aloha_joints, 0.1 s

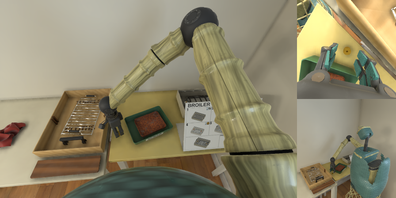R joints 109 1 50 111 98 48 -17, 541 157 64, 0 -1 -100, 89 46 -1, 59. Torso joints 778. Base. Head -4 47. Camera 130 -6 766, 68 -5 -73, -7 -100 0
[1.910, 0.009, 0.879, 1.933, 1.711, 0.831, -0.300, 0.53, 0.778, 0.000, 0.000, 0.000, -0.068, 0.821]

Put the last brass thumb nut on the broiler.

[1.897, 0.004, 0.870, 1.923, 1.701, 0.825, -0.298, 0.42, 0.778, 0.000, 0.000, 0.000, -0.068, 0.823]
